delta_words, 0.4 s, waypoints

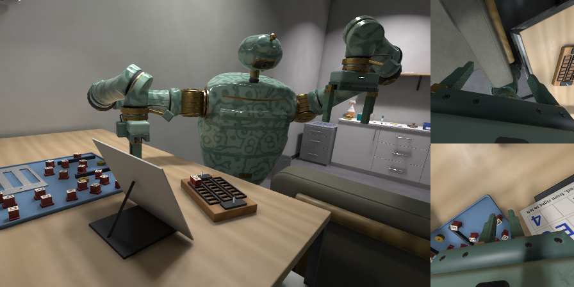R -199 222 609, -1 100 0, 49 0 -87, 25. L 359 70 645, 0 100 0, -98 0 -19, 110. Base. Camera 301, 2 24 97, 100 -6 0

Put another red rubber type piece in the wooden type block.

R left 45 down 21 ccw 26 L right 0 tipaway 0 B500500500
